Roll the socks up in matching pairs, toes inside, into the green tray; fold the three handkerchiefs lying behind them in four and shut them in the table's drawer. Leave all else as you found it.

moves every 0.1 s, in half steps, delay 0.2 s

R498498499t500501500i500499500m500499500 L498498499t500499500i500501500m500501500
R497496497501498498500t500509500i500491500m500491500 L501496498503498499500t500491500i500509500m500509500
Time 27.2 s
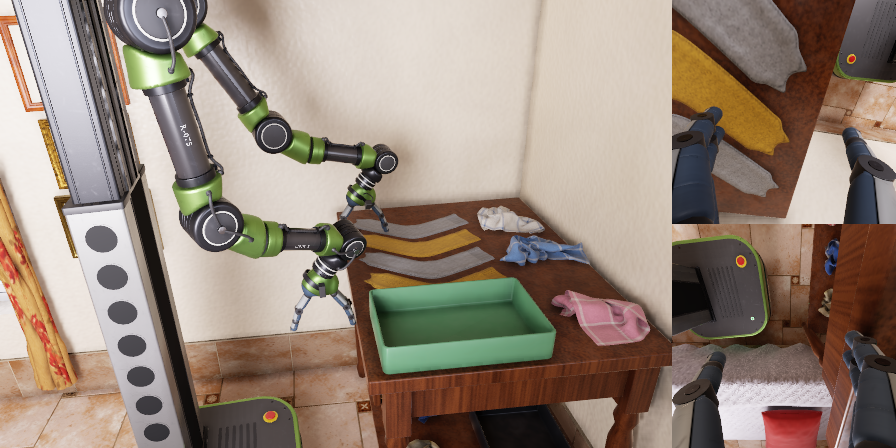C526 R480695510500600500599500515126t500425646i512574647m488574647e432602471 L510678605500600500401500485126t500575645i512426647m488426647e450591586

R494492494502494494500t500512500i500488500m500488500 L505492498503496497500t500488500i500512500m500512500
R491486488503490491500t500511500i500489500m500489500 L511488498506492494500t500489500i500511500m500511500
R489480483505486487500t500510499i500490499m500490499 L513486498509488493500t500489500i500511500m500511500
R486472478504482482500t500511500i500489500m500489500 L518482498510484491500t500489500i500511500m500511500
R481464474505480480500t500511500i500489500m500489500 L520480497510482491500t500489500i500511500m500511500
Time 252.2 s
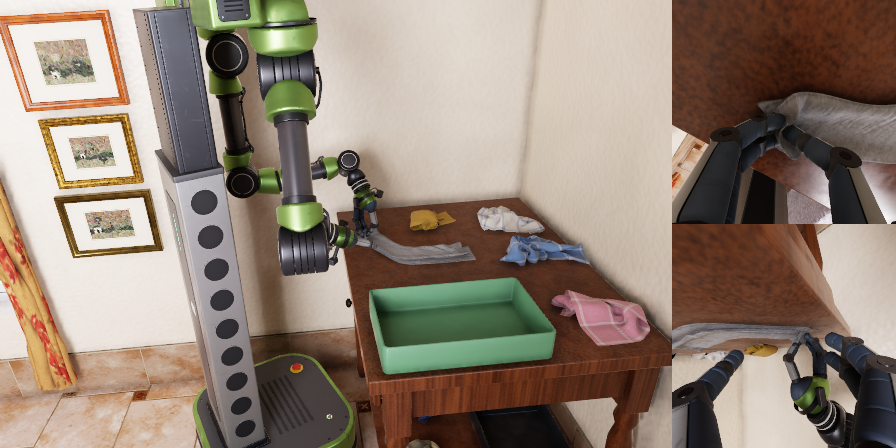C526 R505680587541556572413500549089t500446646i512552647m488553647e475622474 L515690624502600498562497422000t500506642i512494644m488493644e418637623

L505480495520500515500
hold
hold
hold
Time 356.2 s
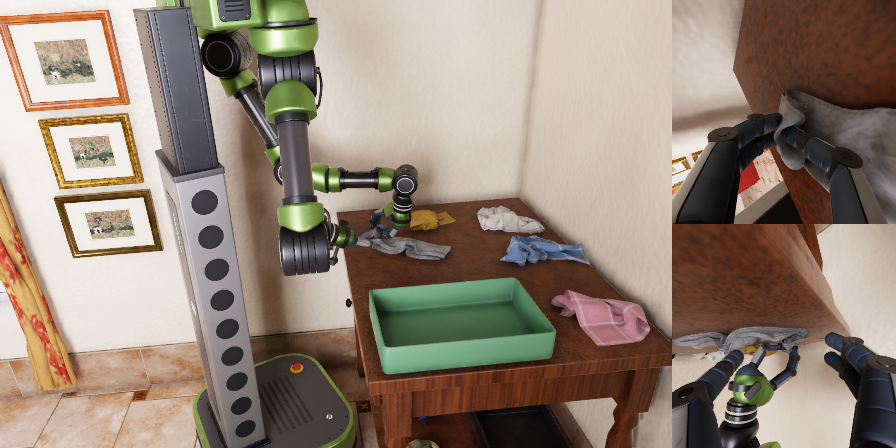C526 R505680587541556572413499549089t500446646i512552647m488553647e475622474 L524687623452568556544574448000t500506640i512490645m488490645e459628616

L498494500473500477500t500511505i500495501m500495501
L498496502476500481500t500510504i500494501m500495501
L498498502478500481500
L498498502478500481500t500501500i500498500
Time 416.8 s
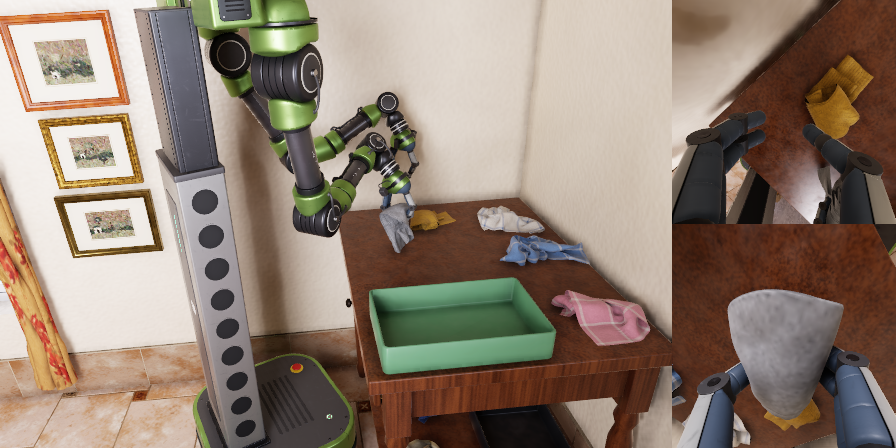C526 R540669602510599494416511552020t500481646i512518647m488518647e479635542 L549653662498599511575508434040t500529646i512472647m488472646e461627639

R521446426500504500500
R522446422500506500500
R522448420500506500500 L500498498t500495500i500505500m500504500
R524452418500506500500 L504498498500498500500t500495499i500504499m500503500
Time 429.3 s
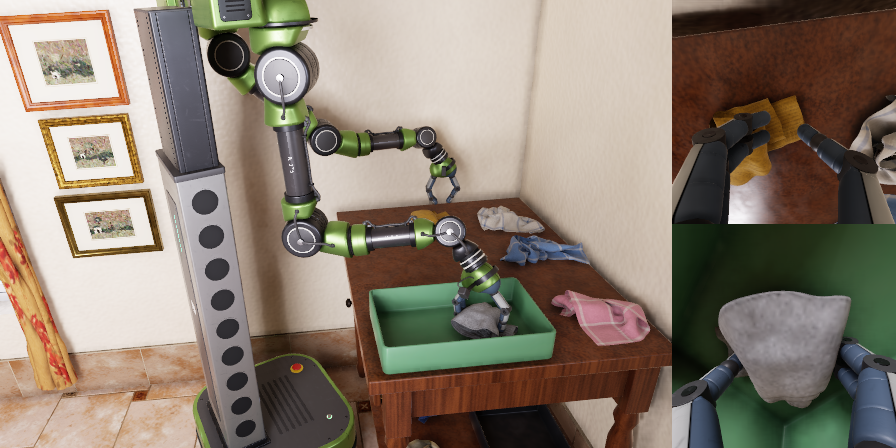C526 R576689496509599493423511563079t500452646i512547647m488547647e472637525 L584679658500600500599500487029t500524645i512477647m488478646e483612639

Rt500497500i500503500m500504500
R498498500
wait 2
Rt500496500i500503500m500503500
Ri500503500
R498498500
hold
Rt500497500i500504500m500503500
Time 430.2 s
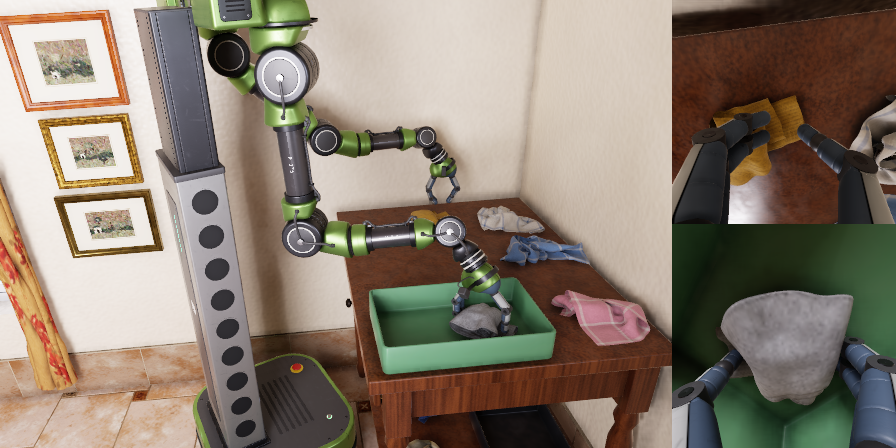C526 R576689495509599493423511563092t500445646i512553647m488554647e472637525 L584679658500600500599500487029t500524645i512477647m488478646e483612639

hold
R498494500t500497500m500503500
R498488500i500502500
R498478500
R498468500
R498456500
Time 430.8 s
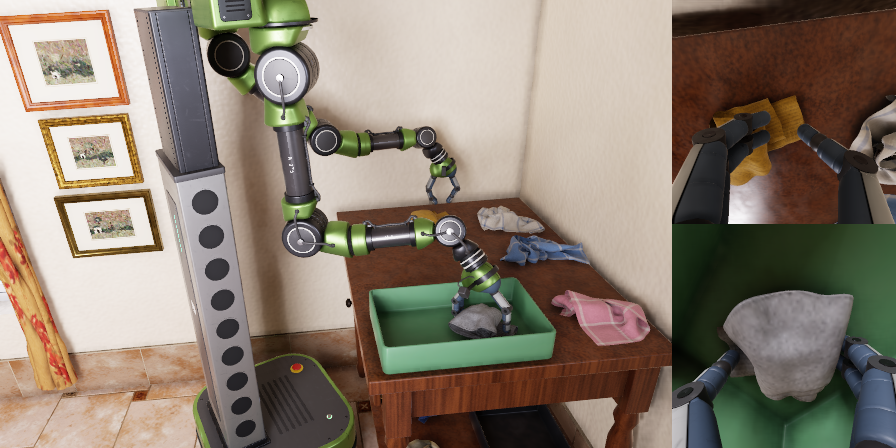C526 R576688495509599493423511563099t500441646i512557647m488557647e472637525 L584679658500600500599500487029t500524645i512477647m488478646e483612639

R498444500
R498428500
R498416500
R498410500
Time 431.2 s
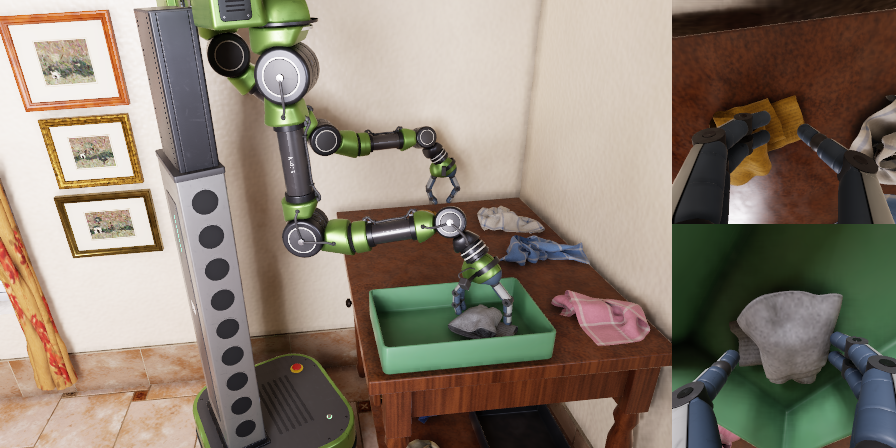C526 R576681495509599493423511563099t500441646i512558647m488557647e473637525 L584679658500600500599500487029t500524645i512477647m488478646e483612639

R498412500
R496420500
R498432500
R498448502
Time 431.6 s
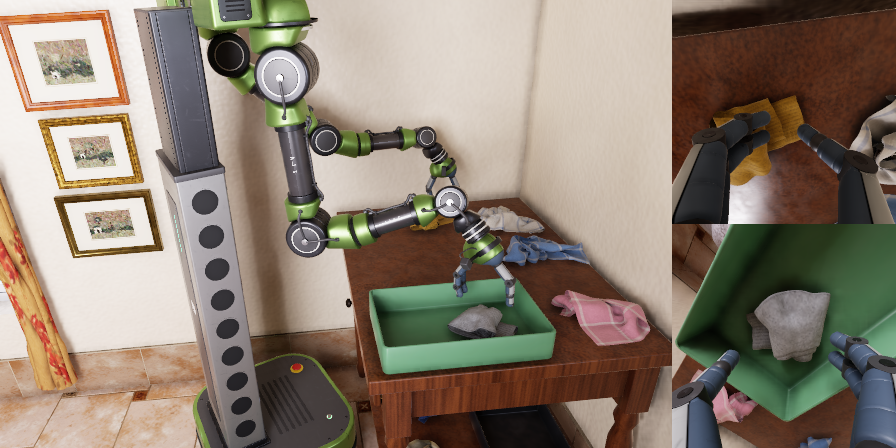C526 R576668495509599493423511563099t500441646i512558647m488557647e475637524 L584679658500600500599500487029t500524645i512477647m488478646e483612639

R498468502
hold
hold
hold
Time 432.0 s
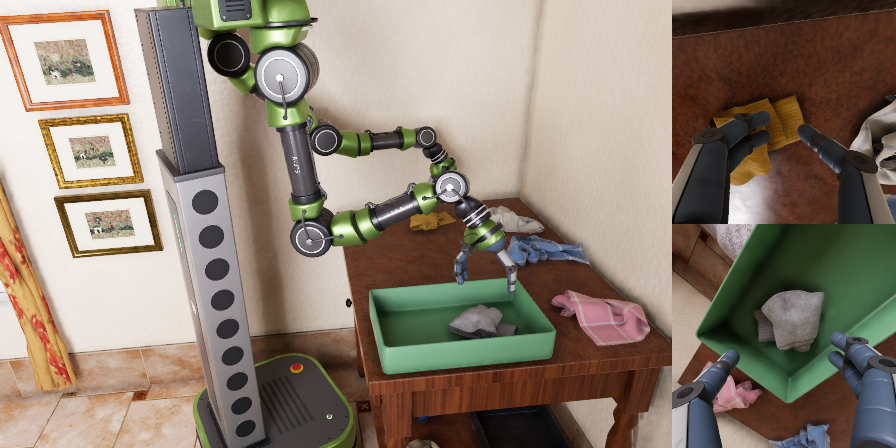C526 R576661495509599493423511563099t500441646i512558647m488557647e478637524 L584679658500600500599500487029t500524645i512477647m488478646e483612639

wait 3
R493496511t500503500i500496500m500497500
R487492523
R479486538500498500500t500503500i500496500m500497500
R474484549m500499500
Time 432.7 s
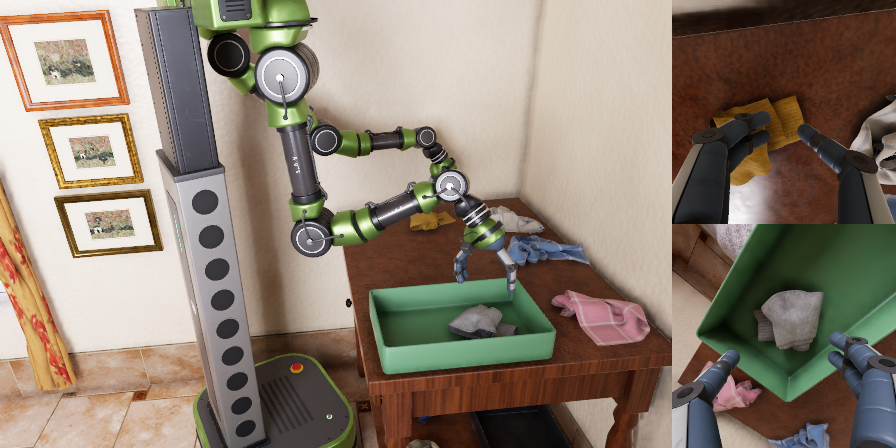C526 R576660496509599493423511563097t500442646i512556647m488556647e478637524 L584679658500600500599500487029t500524645i512477647m488478646e483612639

R468482561502498502500t500513500i500490500m500490500
R463480570502496502500t500503500i500497500m500498500
R460480580t500514500i500489500m500489500
R455482585502496502500t500495500i500504500m500503500
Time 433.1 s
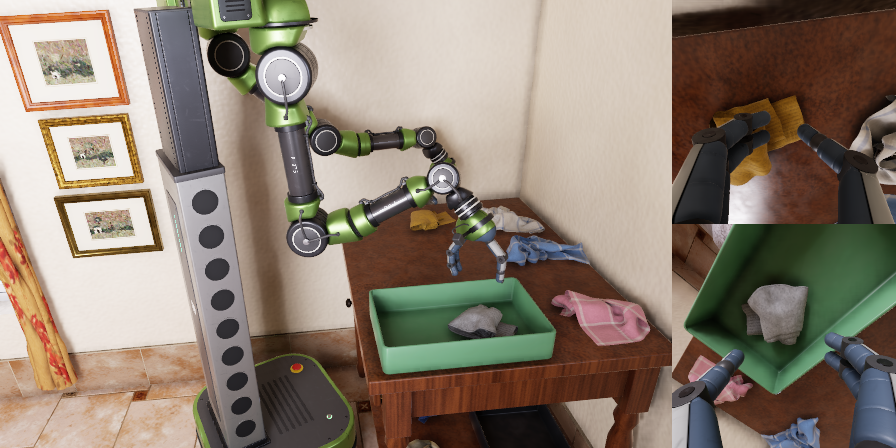C526 R572658503508599493422511562083t500450646i512550647m488550647e475637525 L584679658500600500599500487029t500524645i512477647m488478646e483612639

R453484589502496502500
R451486589502496502500t500492499
R449490588504496502500m500503499
R449492588504496502500
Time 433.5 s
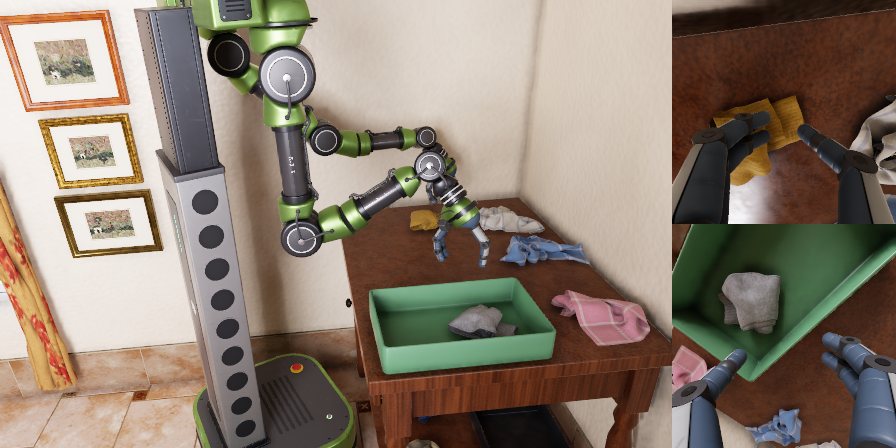C526 R566655516507600494421510561086t500448646i512551647m488551647e470637525 L584679658500600500599500487029t500524645i512477647m488478646e483612639

R449494588504496502500
R449496586504496502500
R447500586508494499500
R445502586513494495500
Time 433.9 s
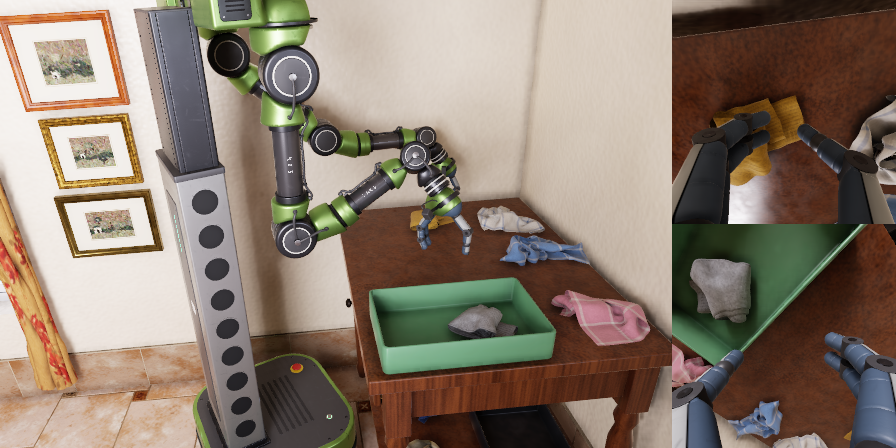C526 R558654530507600495420508559089t500446645i512552647m488553646e465637524 L584679658500600500599500487029t500524645i512477647m488478646e483612639

R443506590519494492500
R440512591522494489500
R438518593524494489500
R438522593522494489500
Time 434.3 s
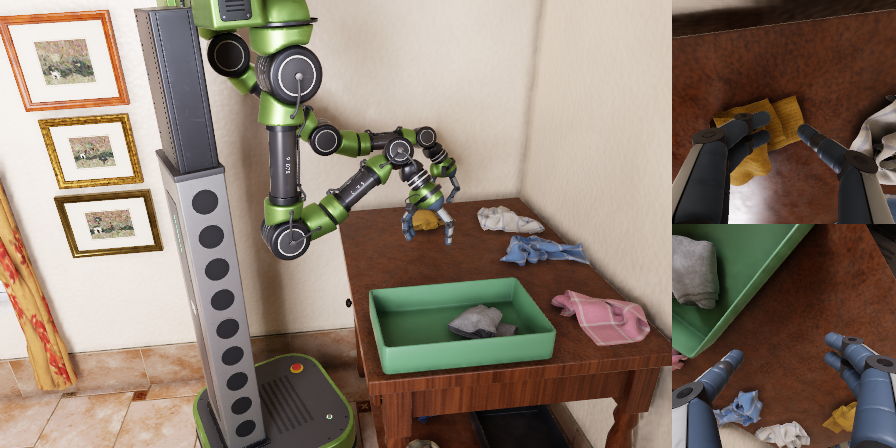C526 R550655544509600502418506557089t500446645i512552647m488553646e460637521 L584679658500600500599500487029t500524645i512477647m488478646e483612639

R437526591524494489500
R437530589524494489500
R437532585524494489500
R438534581522494489500
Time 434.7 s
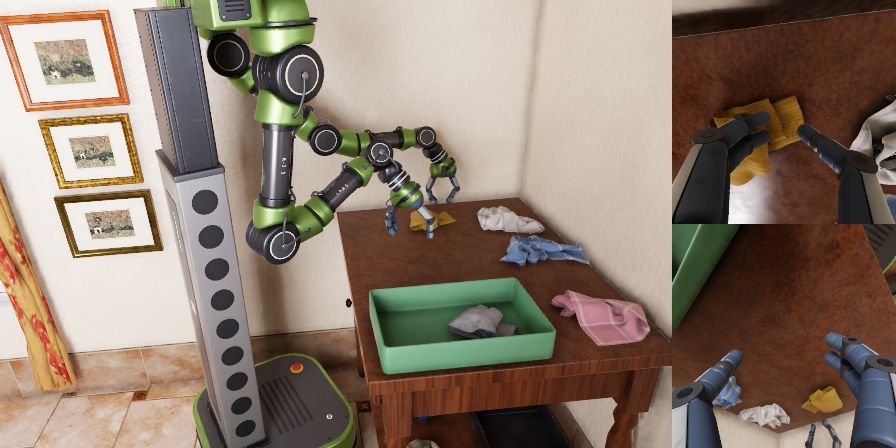C526 R541658559515598513417506555089t500446645i512552647m488553646e454635513 L584679658500600500599500487029t500524645i512477647m488478646e483612639

R438534575522494489500
R439534567524494489500 L498500500500500502500t500498500i500503499m500502500
R440534559524492489500 L500510498501500506500t500495499i500505499m500504499
R444532550524494489500 L502522496501500510500t500498500i500504500m500503500
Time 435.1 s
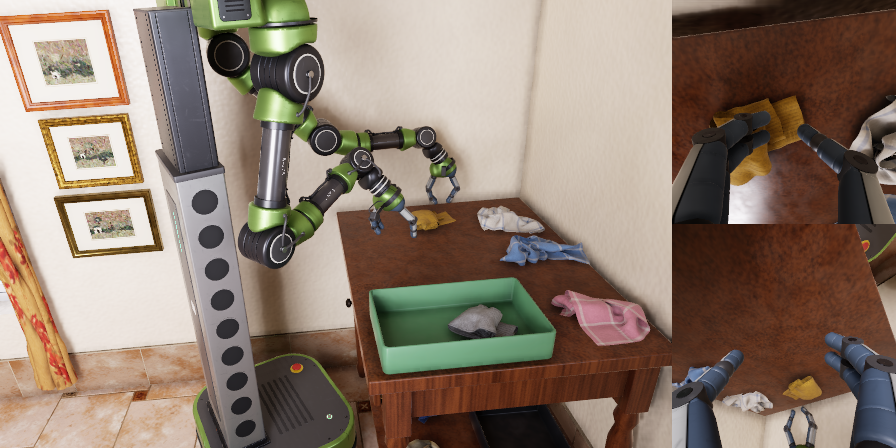C526 R532664572521595525416505553089t500446645i512552647m488553646e452633504 L584679658500600500599500487029t500524645i512477647m488478646e483612639

R445532542528494487500 L501532494501500510500t500496499i500504499m500504499
R445530536530496486500 L498538496t500488496i500510497m500510497
R446532530534496484500 L496540498t500498500i500502500m500502500
R446530528536498482500 L496538498t500497499i500503499m500502499
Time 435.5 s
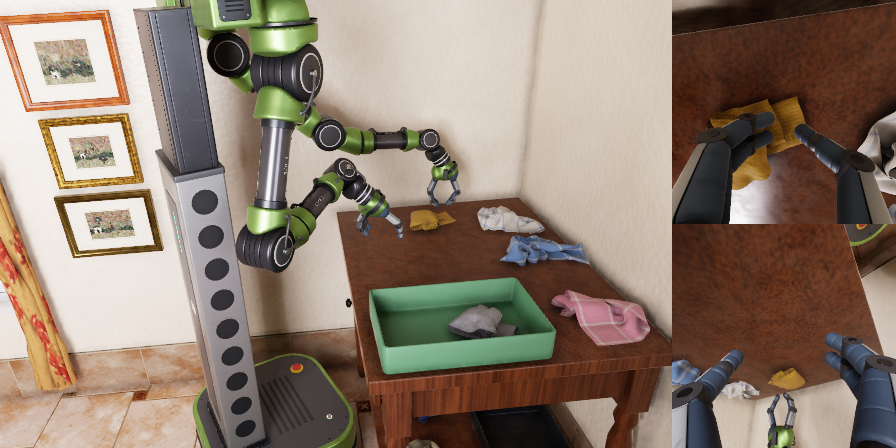C526 R524669580526589538414504551089t500446645i512552647m488553646e452630494 L584683658495600500599505487020t500519644i512482646m488482646e486608640

R447530524536498482500 L494528499t500502501i500498501m500498501
R447530522536498482500 L494516499t500505501i500495501m500495501
R449530518534496484500 L492506501500500498500t500510502i500491502m500491502
R452528514534496486500 L490504501t500508502m500493501
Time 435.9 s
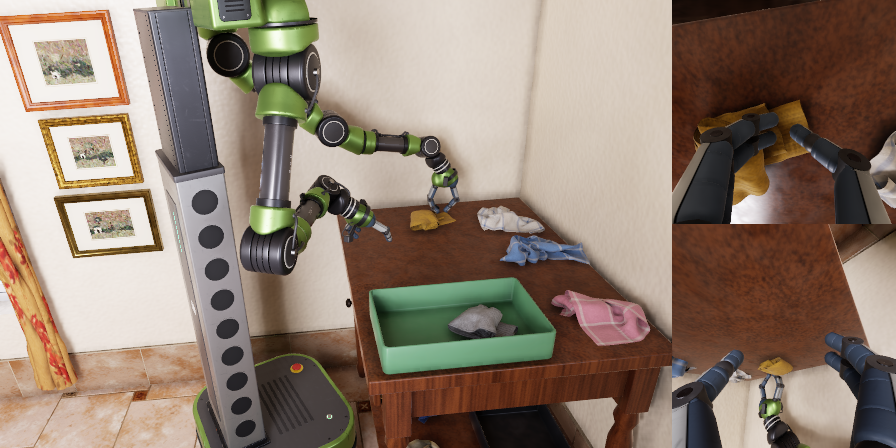C526 R516673584534578553414502551089t500446645i512552647m488553646e456626482 L584688657495600500599505487013t500515643i512485645m488485645e489605640

R457526509530498488500 L488500503500500498500t500508502i500492501m500492501
R461522505528498487500 L490500503t500504500i500495500m500496500
R469518502522498489500 L488500503500500498500t500506500i500494500m500494500
R476514501517498492500 L490500501
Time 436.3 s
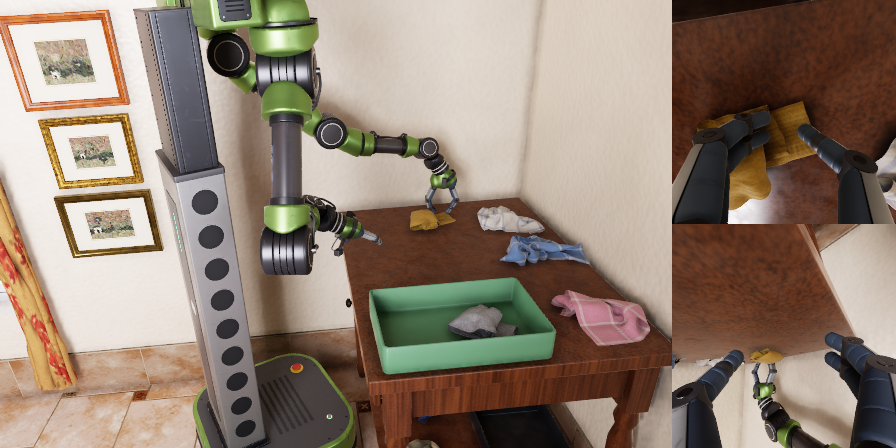C526 R509678587539565566413501550089t500446645i512552647m488553646e466623475 L583689657495600501599505487032t500525646i512476647m488476647e487607640

R484510500
R490504501506500497500
hold
hold
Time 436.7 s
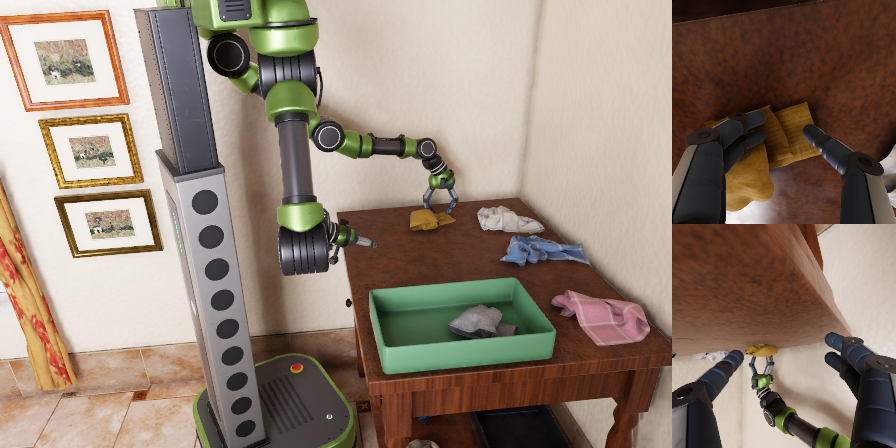C526 R506680587541557572413500549089t500446645i512552647m488553646e475622474 L582689658496600501599504487041t500530645i512472647m488471646e485609640

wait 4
R496500500
hold
hold
R498500500
hold
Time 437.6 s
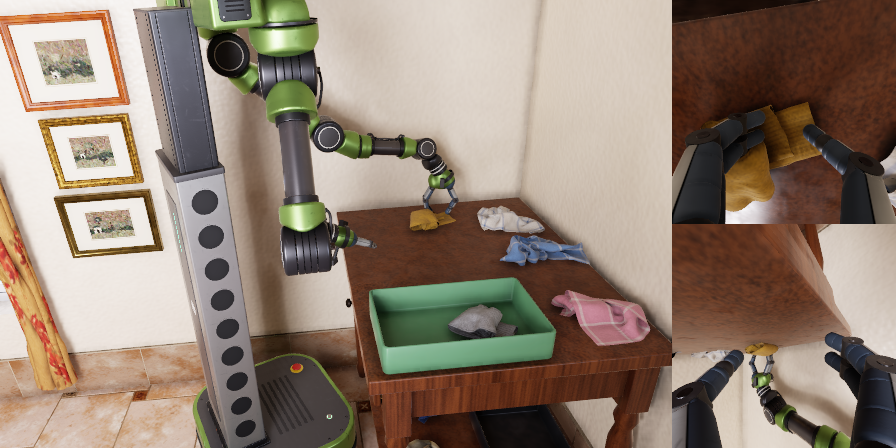C526 R505680587541556572413500550089t500446645i512552647m488553646e476622474 L581689658496600501599504487042t500530645i512471647m488471646e485609640

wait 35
L492502497
L488504497498500498500
L489504495
hold
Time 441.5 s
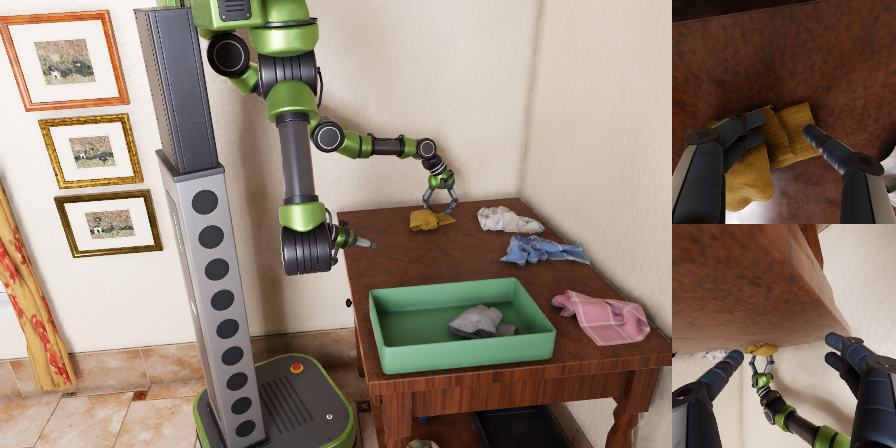C526 R505680587541556572413500550089t500446645i512552647m488553646e476622474 L581690657496600501599504487042t500530645i512471647m488471646e485609640

hold
L496500500
hold
hold
hold
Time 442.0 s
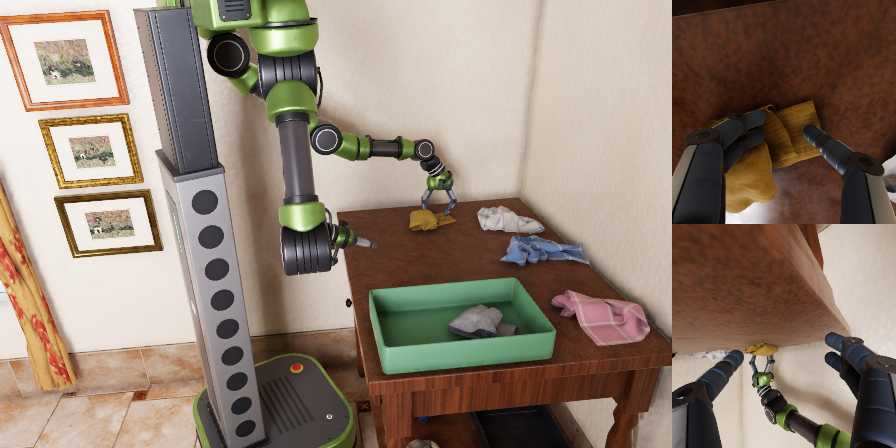C526 R505680587541556572413500550089t500446645i512552647m488553646e476622474 L580690657497600500599503487042t500530645i512471647m488471646e483611639

L498500502
L498502500
L498504500
L498506500
L496508500
L496508500
L496508502m500500501
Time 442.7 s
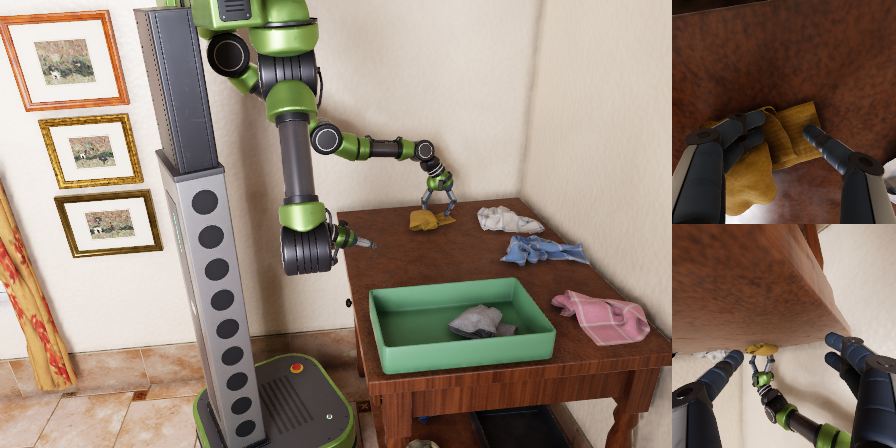C526 R505680587541556572413500550089t500446645i512552647m488553646e476622474 L580691657497600500599503487041t500530645i512471647m488471646e483611639

hold
L496506502
L496504500
hold
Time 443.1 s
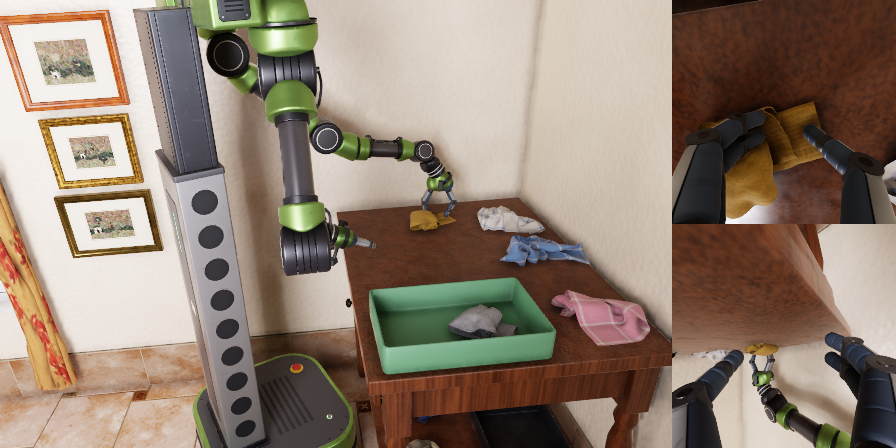C526 R505680587541556572413500550089t500446645i512552647m488553646e476622474 L580691657497600500599503487041t500530645i512471647m488472646e484610639

Lt500499500
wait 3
Lt500498500i500502500m500501500
L494506501t500490497i500508498m500508498
L492504501t500481494i500516496m500515496
L490504501t500472488i500523492m500523493
L490502501t500474488i500522492m500523493
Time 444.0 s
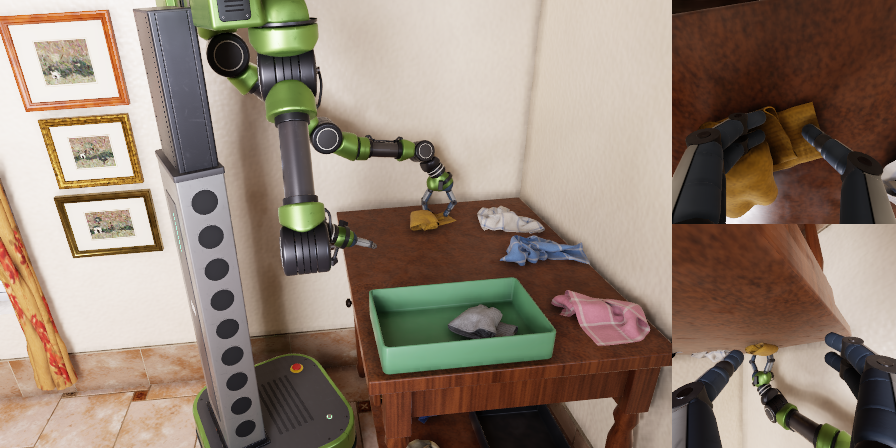C526 R505680587541556572413500550089t500446645i512552647m488553646e476622474 L580691657497600500599503487037t500527645i512473647m488473646e484611639

L490502503t500483493i500516495m500517495
L488500503t500493499i500509498m500509498
L488502501t500495500i500507499m500507499
L488502501
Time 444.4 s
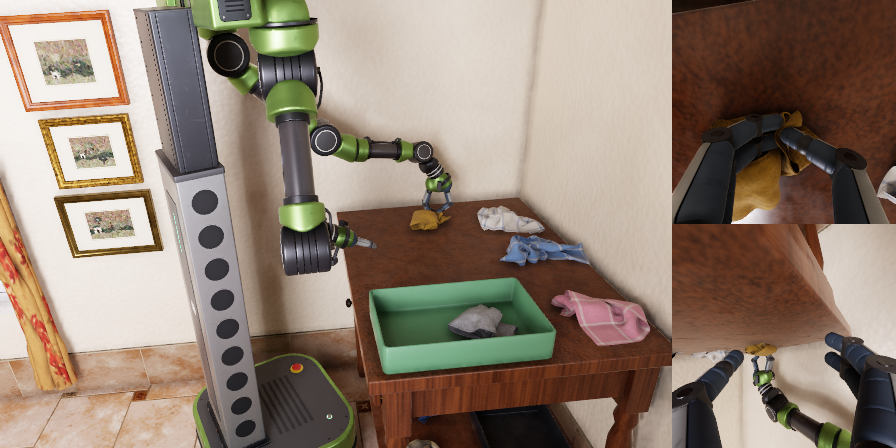C526 R506680587541556572413500550089t500446645i512552647m488553646e476622474 L579692657497600500599503487000t500505637i512491641m488491642e482612639

L488504501t500495499i500507498
L488504501t500490496i500510496m500510496
L488504501t500489495i500512496m500511496
L488506501t500484492i500515494m500515494
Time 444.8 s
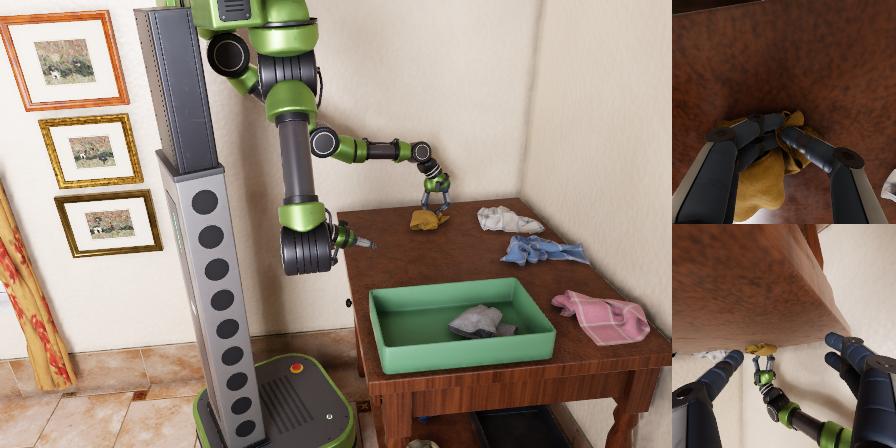C526 R505680587541556572413500550089t500446645i512552647m488553646e476622474 L578692657497600500599503487000t500506639i512491643m488492643e481614639

L488506503t500482490i500517492m500516493
L488506503m500517493
L488506503t500481489m500517492
R498500502 L488506501i500517491
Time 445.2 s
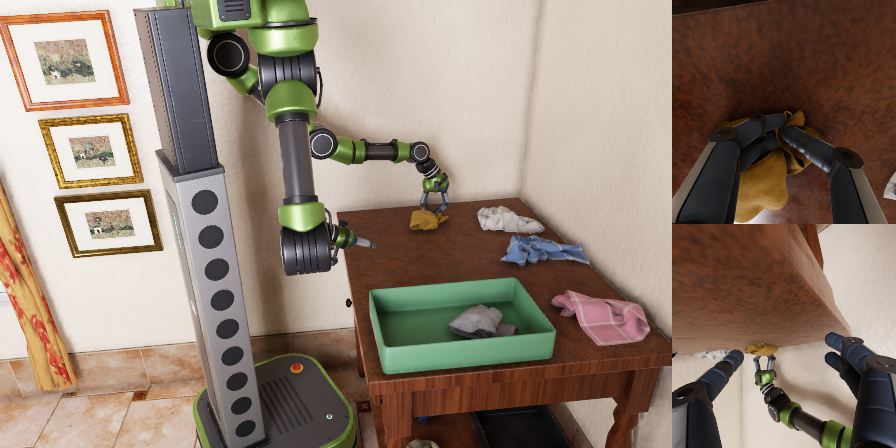C526 R505680587541556572413500550089t500446645i512552647m488553646e476622474 L577692657497600500599503487000t500505640i512493644m488493643e479615639

L488506501
hold
hold
hold
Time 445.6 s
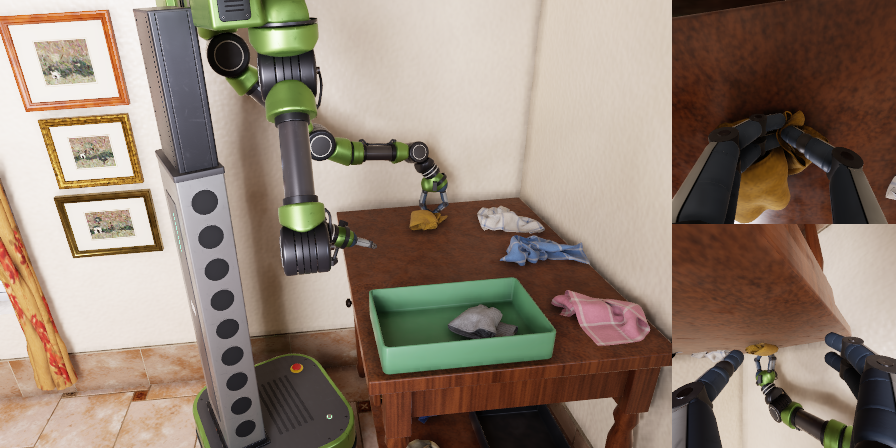C526 R505680587541556572413500550089t500446645i512552647m488553646e476622474 L576692658497600500599503487000t500505640i512493644m488493643e478616639

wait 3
L496490500500502498500
L492480499500504498500
L488466497500506496500
L486452496501508492500
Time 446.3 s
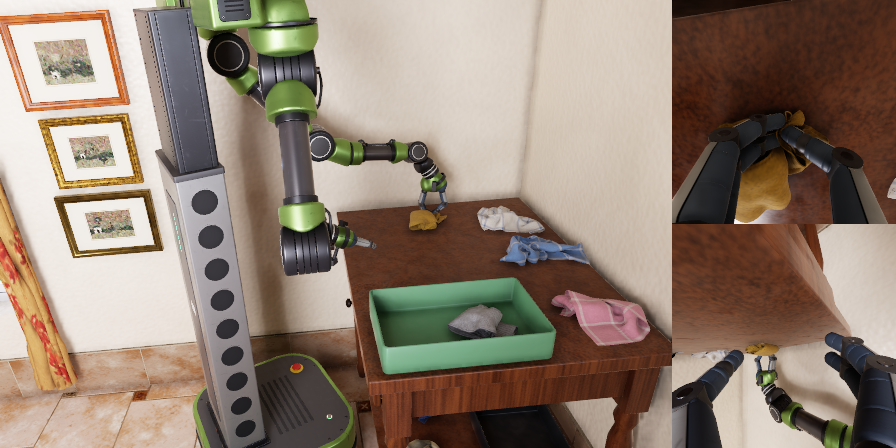C526 R505680587541556572413500550089t500446645i512552647m488553646e476622474 L575692658497600500599503487000t500505640i512493644m488493644e478616639

L483444494501510488500
L483440494500512486500
L479440493498514484500
L479442493498514484500
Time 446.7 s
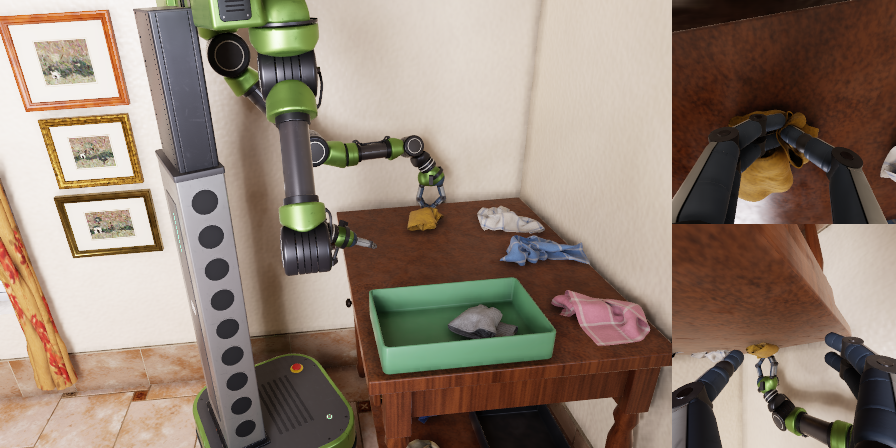C526 R505680587541556572413500550089t500446645i512552647m488553646e476622474 L573685657502600500598498482000t500505640i512493644m488493644e473620638

L478448495498512484500t500481489
L480456496500510486500
L486470496
hold
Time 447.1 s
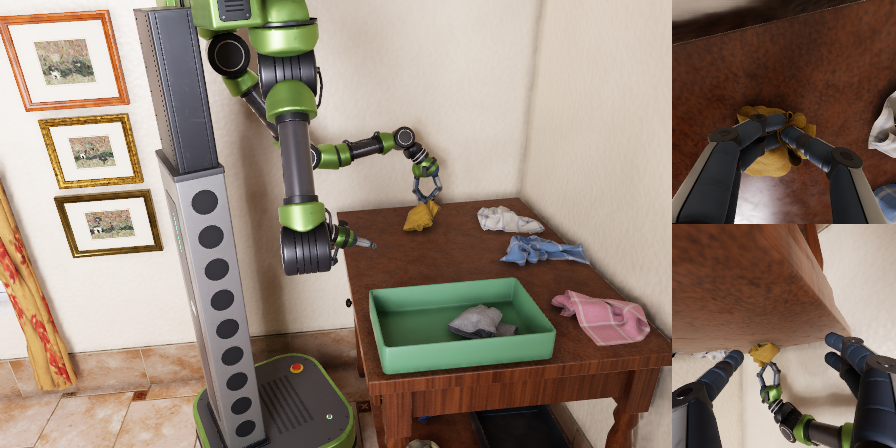C526 R505680587541556572413500550089t500446645i512552647m488553646e476622474 L571676656510599499596490476000t500505640i512493644m488493644e465625637

hold
hold
hold
hold
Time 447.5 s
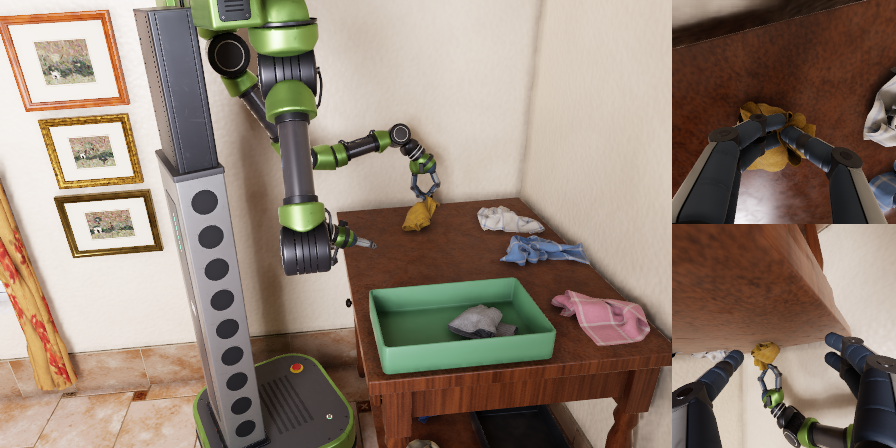C526 R505680587541556572413500550089t500446645i512552647m488553646e476622474 L569674656513599499596487474000t500505640i512493644m488493644e463626636

hold
hold
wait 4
L496488500498502498500
L494478499498506496500
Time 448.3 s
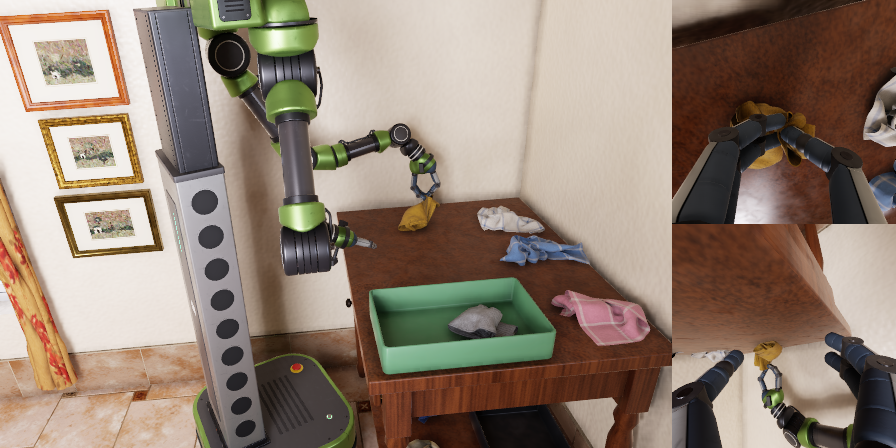C526 R505680587541556572413500550089t500446645i512552647m488553646e476622474 L570674656513599499596487474000t500505640i512493644m488493644e463626636

L490466497497508496500
L489458495497508496500
L487448492495510493500
L485440490495512493500
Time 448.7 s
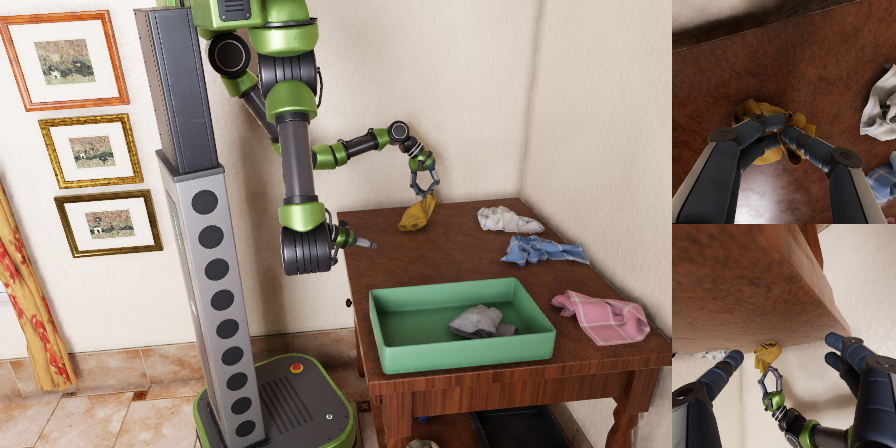C526 R505680587541556572413500550089t500446645i512552647m488553646e476622474 L569671655515599498595485471000t500505640i512493644m488493644e462627636

L483432488495514491500
L482424486495514491500
L480418481493516489500
L478412479493518489500
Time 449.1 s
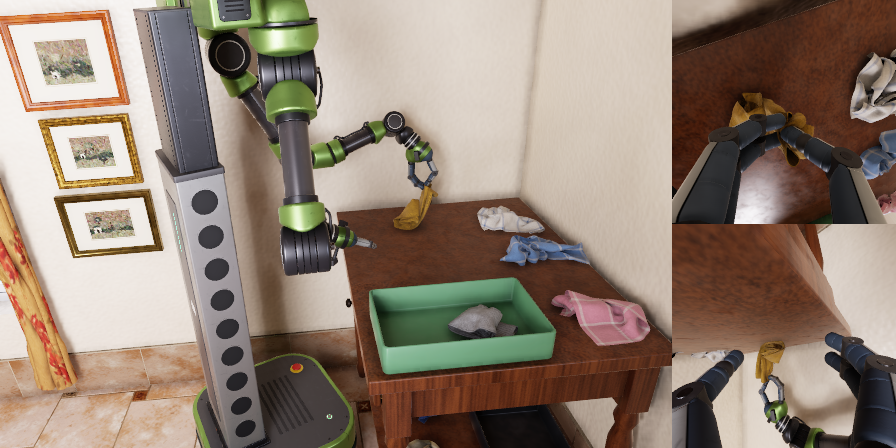C526 R505680587541556572413500550089t500446645i512552647m488553646e476622474 L567662654518598494592481466000t500505640i512493644m488493644e460627637

L477410475491522489500
L477408471491524489500
L478408467491528489500t500481489
L476406463491528489500
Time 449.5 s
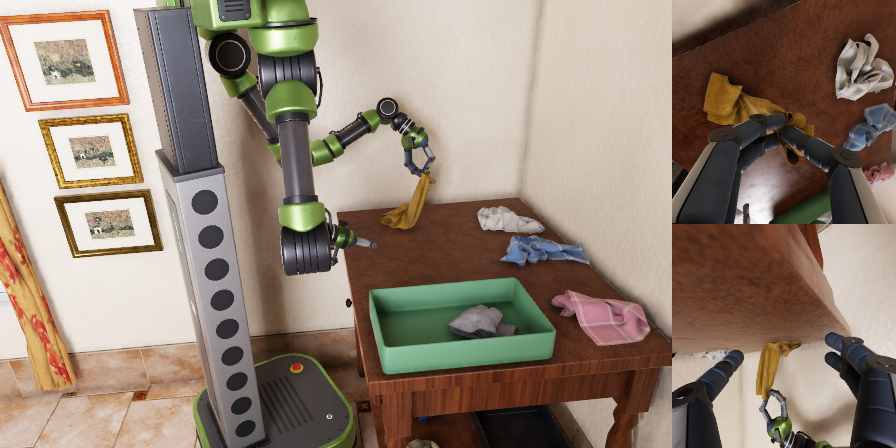C526 R505680587541556572413500550089t500446645i512552647m488553646e476622474 L564648650523597489587474458000t500505640i512493644m488493644e459628637

L477408457491530489500
L478408453491530489500i500518491m500518491
L476412449491530489500
L476416447491530489500
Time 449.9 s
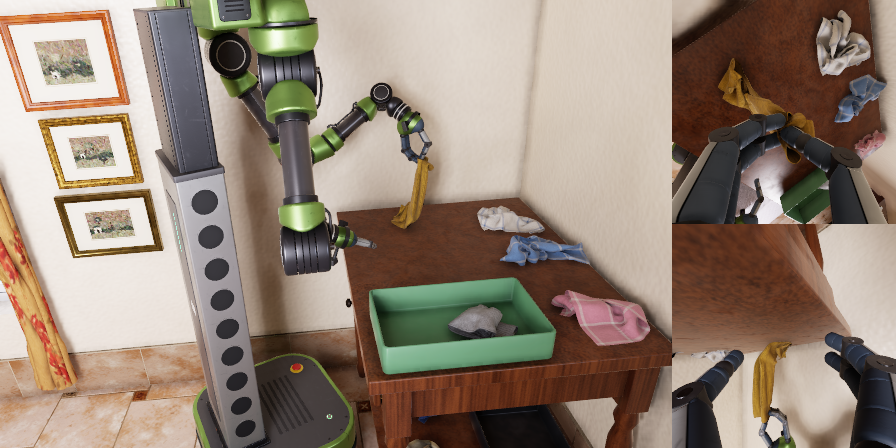C526 R505680587541556572413500550089t500446645i512552647m488553646e476622474 L561634644527594481578467447000t500505640i512493644m488493644e460627638

L475424445491530489500
L475430441491532491500t500480488
L476434437491532493500
L474438432493532495500
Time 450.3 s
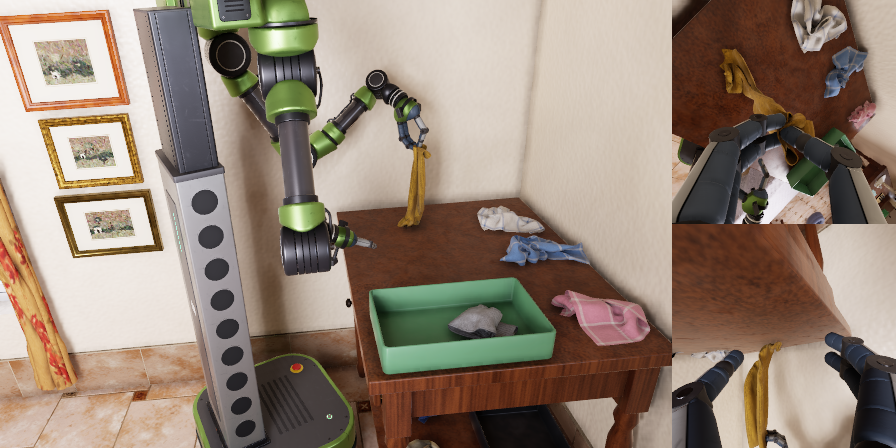C526 R505680587541556572413500550089t500446645i512552647m488553646e476622474 L558621636529592472566460437000t500505640i512493644m488493644e462626639

L474440428492532497500
L473442422494532497500
L474444416494532497500
L472448414494532497500
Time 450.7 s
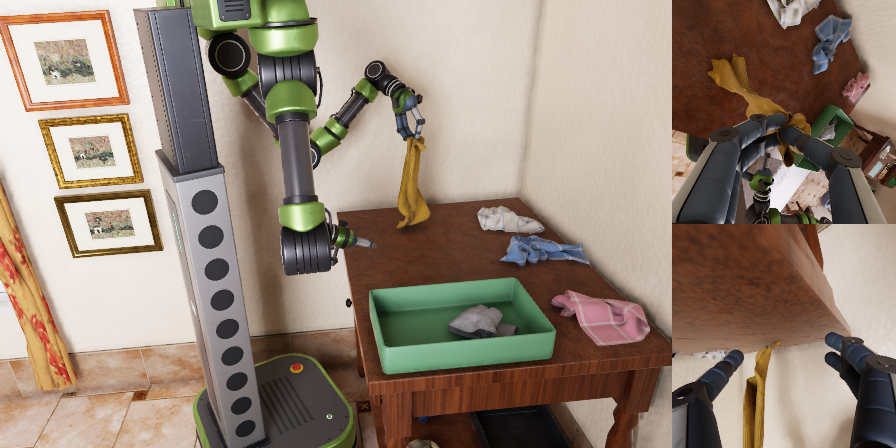C526 R505680587541556572413500550089t500446645i512552647m488553646e476622474 L554612625526590464554456428000t500505640i512493644m488493644e466624638

L473452410494532497500
L473456408494532497500
L473464408494532497500
L471472408494532497500
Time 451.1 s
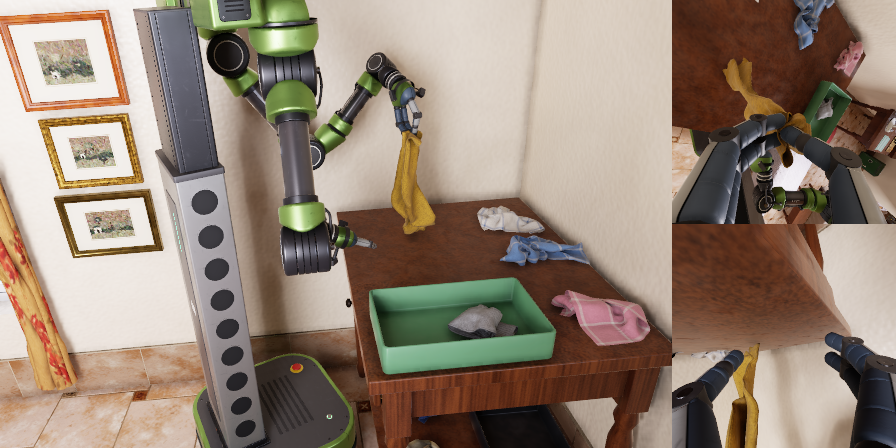C526 R505680587541556572413500550089t500446645i512552647m488553646e476622474 L550604611521588458540453421000t500505640i512493644m488493644e470622636

L471478408494532497500
L471484410496532498500
L472488414498530500500
L472492418498528500500
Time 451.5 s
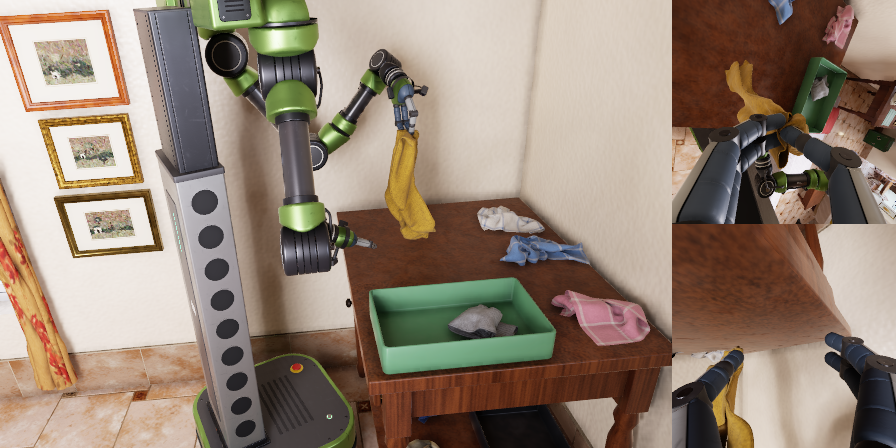C526 R505680587541556572413500550089t500446645i512552647m488553646e476622474 L546600597514587452525450417000t500505640i512493644m488493644e473621631

L475492424498526500500
L476494431498524500500
L477494439500522500500
L480496447500518500500
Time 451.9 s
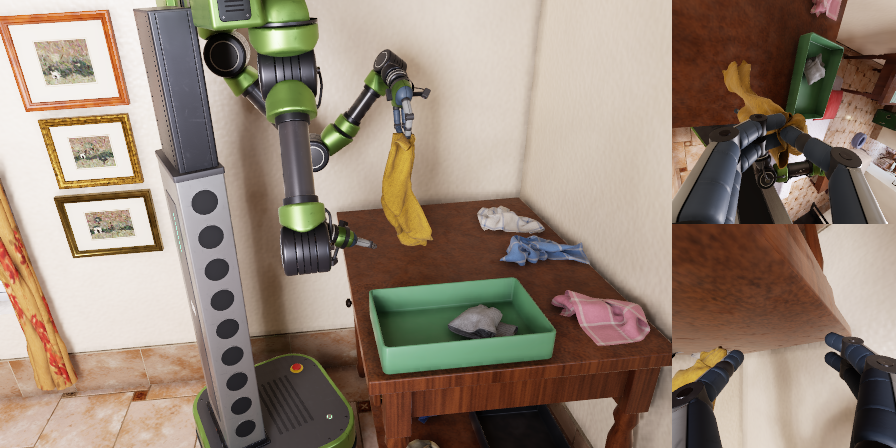C526 R505680587541556572413500550089t500446645i512552647m488553646e476622474 L542598584507586450513450414000t500505640i512493644m488493644e475620626

L481498455500516500500
L484498464498512500500
L489498476
hold
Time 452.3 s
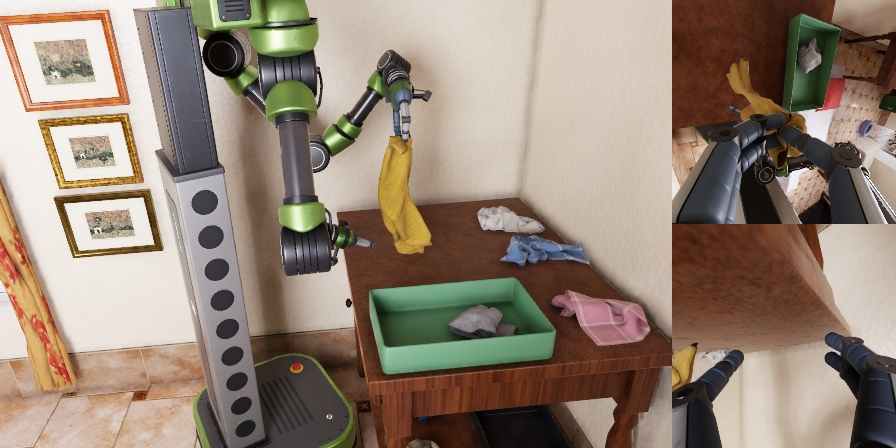C526 R505680587541556572413500550089t500446645i512552647m488553646e476622474 L540598576502587450504450414000t500505640i512493644m488493644e476619622

L495498495500502500500
hold
hold
hold
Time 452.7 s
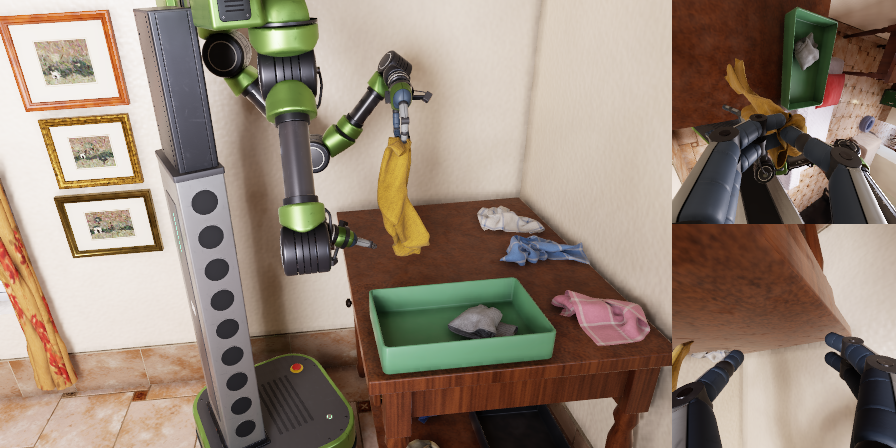C526 R505680587541556572413500550089t500446645i512552647m488553646e476622474 L539598573501586449502449414000t500505640i512493644m488493644e476619620

hold
hold
hold
hold
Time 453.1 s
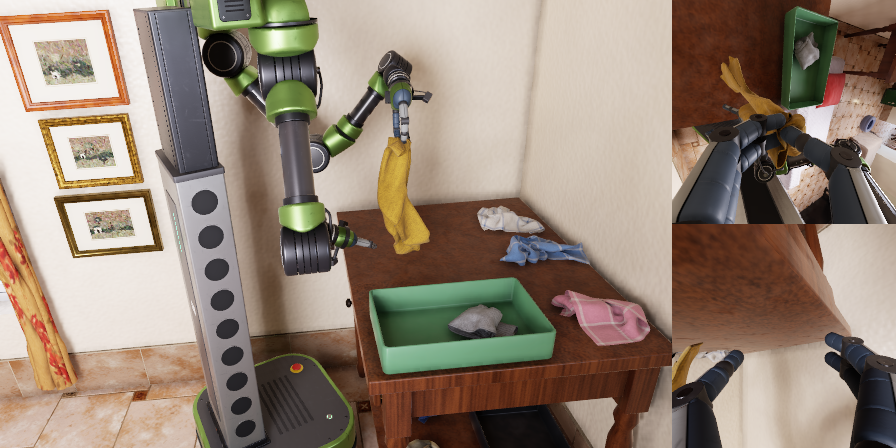C526 R505680587541556572413500550089t500446645i512552647m488553646e476622474 L539598573501586450502450414000t500505640i512493644m488493644e476619620

hold
hold
hold
hold
